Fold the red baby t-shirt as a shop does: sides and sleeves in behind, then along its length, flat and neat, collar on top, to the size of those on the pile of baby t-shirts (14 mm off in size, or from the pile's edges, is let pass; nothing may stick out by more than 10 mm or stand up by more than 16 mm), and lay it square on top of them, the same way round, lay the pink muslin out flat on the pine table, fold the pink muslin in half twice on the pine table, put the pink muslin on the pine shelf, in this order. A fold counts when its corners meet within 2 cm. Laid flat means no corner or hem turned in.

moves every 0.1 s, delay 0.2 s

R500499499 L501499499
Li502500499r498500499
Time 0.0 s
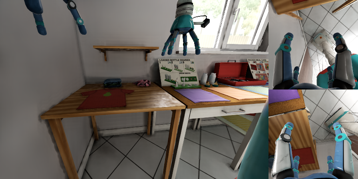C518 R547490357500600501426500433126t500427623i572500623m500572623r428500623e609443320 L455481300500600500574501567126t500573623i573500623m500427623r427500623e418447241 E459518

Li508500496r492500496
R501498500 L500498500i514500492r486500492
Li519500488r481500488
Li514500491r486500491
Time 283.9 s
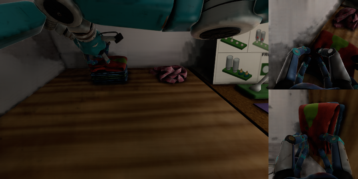C537 R464527347494571570433549445046t500470623i530500623m500529623r471500623e540492306 L459531370558569543581449472025t500519623i519500623m500481623r482500623e417503275 E489537

R500505499 L501503500
R500506499 L501503499
R500506499 L501503499r498500501
R500505499 L500503499
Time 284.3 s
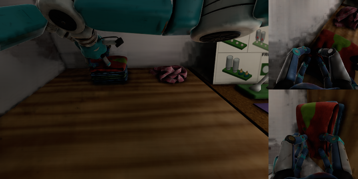C537 R465530347494571570433549445046t500470623i530500623m500529623r471500623e540493305 L459532370558569543581449472025t500519623i519500623m500481623r482500623e418503276 E489537

R500503499m500501500 L501502500
R501502499 L501501499r497500501
R501501499 L501500499
hold
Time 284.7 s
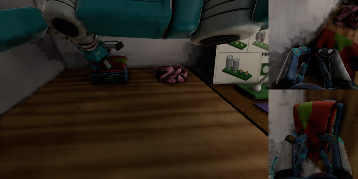C537 R464532347494571570433549445046t500470623i530500623m500529623r471500623e540495304 L459534370558569543581449472024t500519623i519500623m500481623r481500623e418503276 E489537

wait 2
Ri501500501 Lm500499501
Rm500502501
hold
Lm500499500
hold
Ri502500500
hold
L500500499m500498501
R500500500 L500501500
R499500502 L500501502
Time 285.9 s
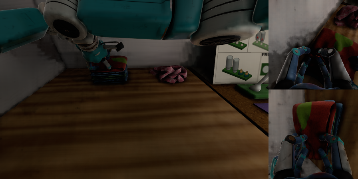C537 R465533347494571570433549445046t500470623i530500623m500530623r471500623e540495304 L459534370558569543581449472025t500519623i519500623m500481623r481500623e418503276 E489537

R499499503 L501499503
R499499503 L501499503
R499499504 L500499503r498500501
R499499504 L500499504m500499500
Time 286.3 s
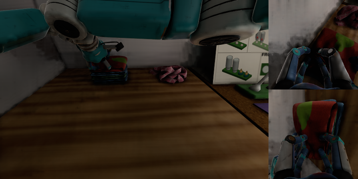C537 R464533348494571570433549445046t500470623i530500623m500530623r471500623e540495304 L459535371558569543581449472025t500519623i519500623m500481623r481500623e419502276 E489537

R499499503
L500499502
Rm500503500
hold
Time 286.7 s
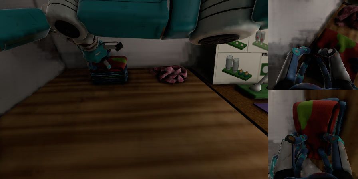C537 R464533349494571570433549444046t500470623i530500623m500529623r471500623e539495304 L459535373558569543581449472025t500519623i519500623m500481623r480500623e420501278 E489537

Rm500503501
R500498501
Ri500500501
hold
Lr499500501
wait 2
R500497501i500500499 L500497500r499500500
R500494501 L500494500
R500491500 L501491500
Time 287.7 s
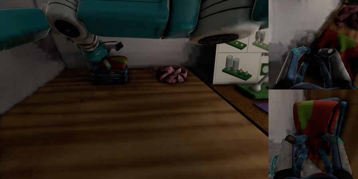C537 R464533350494571570433549444047t500470623i530500624m500530623r471500623e539494304 L459535373558569543581449472025t500519623i519500623m500480623r480500624e420500278 E489537

R500489499 L501489500501500499500m500501500
R501489498m500501500 L501489499
R502490498m500499499 L500490498501499498500r501500500
R504490497m500498499 L501491497502498498500
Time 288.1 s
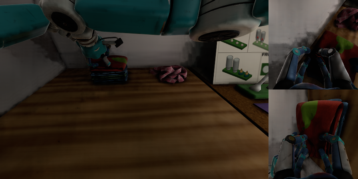C537 R464530350494571570433549445048t500470623i530500623m500532624r471500623e539493305 L459532373559568544581449471025t500519623i519500623m500480623r480500623e420500278 E489537

R505490495 L502492497502498498500
R507491494m500499500 L503493497502498498500
R508492494 L503493497502499498500
R508493493 L502494496501499498500
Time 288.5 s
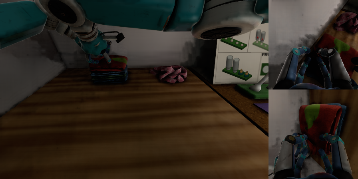C537 R466526348494571570433549445047t500470623i530500623m500530623r471500623e541492306 L460528372559565547580447472025t500519623i519500623m500481623r481500623e418502276 E489537

R509494493 L502494496501499498500
R508495493 L503496497501499498500
R506497495 L502497498501499499500e496503498
R503498497 Le496501499
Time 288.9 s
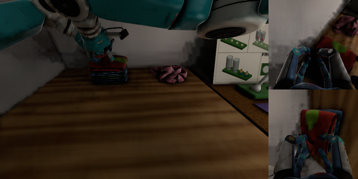C537 R469524346494571570433549445047t500470623i530500623m500530623r471500623e544492307 L461527371560563549579445473025t500519623i519500623m500481623r481500623e417505275 E489537

L500498499
L501498499
hold
hold
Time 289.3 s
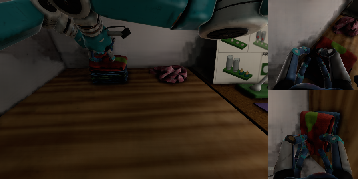C537 R470523345494571570433549445047t500470623i530500623m500530623r471500623e545492308 L461526371560562550579445473025t500519623i519500623m500481623r481500623e416505274 E489537

hold
R500499503500499500500t500505500i496500500m500495500r505500500 L500500500
R500500507500498500500 L499501500500501501500
R501502511500497500500t500505500i496500500m500495500r505500500 L498502501499501502500
R501503513500496500500t500503500i496500500m500496500r503500500 L498503502498502502500
R502503514500496500500t500503499i495500499m500495499r505500499 L498503503498502502500
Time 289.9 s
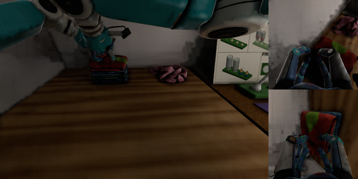C537 R470524346493571570434549444040t500474623i528500623m500527623r474500623e546492308 L461527371560563549579445473025t500519623i519500623m500481623r481500623e416505274 E489537

R502503515500495500500t500501500i498500500m500499500r501500500 L498502503498502502500
R501503514500496500500t500504499i495500498m500494498r506500498 L498503502498502503500
R501502512500496500500t500500501i500500501m500501501r499500501 L498503502
R501501509501497500500m500501501r498500501 L499502501499501502500
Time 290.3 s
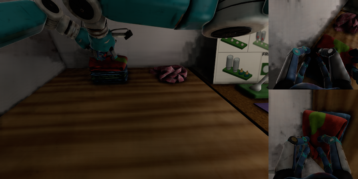C537 R471525353489571569438549440032t500477623i523500622m500522623r478500623e548492309 L460529372560566546580447472025t500519623i519500623m500481623r481500623e418501277 E489537

R501500506501498500500r497500501 L499501500
R500500503t500499500
Rm500501500
hold
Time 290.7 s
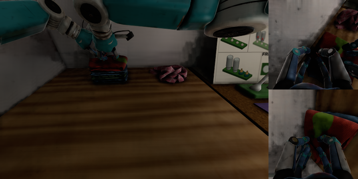C537 R471527357486571569440550437032t500477623i523500623m500522623r477500623e550492309 L459530373559568543581449472025t500519623i519500623m500481623r481500623e419499278 E489537

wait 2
R500498499
Lt500508500i508500500m500491500r492500500
Lt500511500i511500500m500488500r489500500
Lm500490500
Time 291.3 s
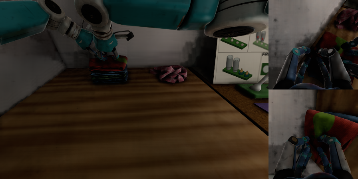C537 R471527358486571569440550437033t500477623i523500623m500523623r477500623e550492309 L459530373559568543581449472025t500520623i519500623m500481623r481500623e419499278 E489537

hold
hold
hold
hold
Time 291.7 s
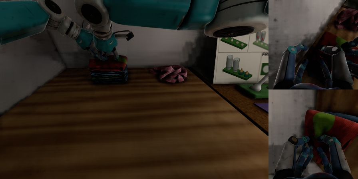C537 R471527358486571569440550437033t500477623i523500623m500523623r477500623e550492309 L459530373559568543581449472047t500530623i530500623m500470623r470500623e419499278 E489537

hold
R502500502501499501500
R503501504504498501500
R505502507506497501500
R505503509507496502500
R506503510508496502500
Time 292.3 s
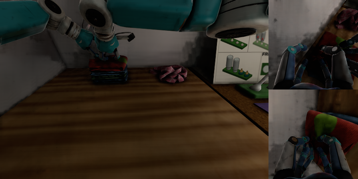C537 R471527359484568572441552438033t500477623i523500623m500523623r477500623e551492309 L459530373559568543581449472047t500530623i530500623m500470623r470500623e419499278 E489537

R505503509507496502500
R504502506506497501500
R503501504504498501500
hold
